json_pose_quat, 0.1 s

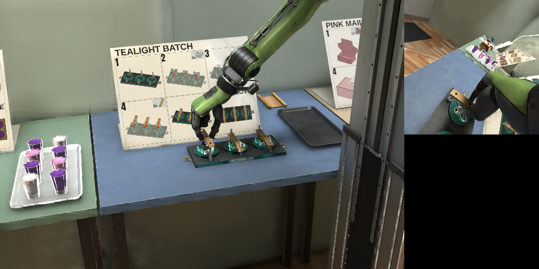R 212 -365 67, 2 -8 -100, 100 -1 2, 5, tips 15 33 124, 15 61 125, 7 44 71, -10 40 63. Base. Camera 512 788 648, -22 -87 -44, -97 25 -3
{"arm": {"position": [0.212, -0.365, 0.067], "rotation": [0.035, 0.709, 0.704, -0.022], "gripper": 0.005, "thumb": [0.015, 0.033, 0.124], "index": [0.015, 0.061, 0.125], "middle": [0.007, 0.044, 0.071], "ring": [-0.010, 0.040, 0.063]}, "base": [0.000, 0.000, 0.000]}

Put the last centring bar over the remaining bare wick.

{"arm": {"position": [0.212, -0.365, 0.063], "rotation": [0.035, 0.709, 0.704, -0.018], "gripper": 0.002, "thumb": [0.015, 0.035, 0.124], "index": [0.015, 0.060, 0.125]}}
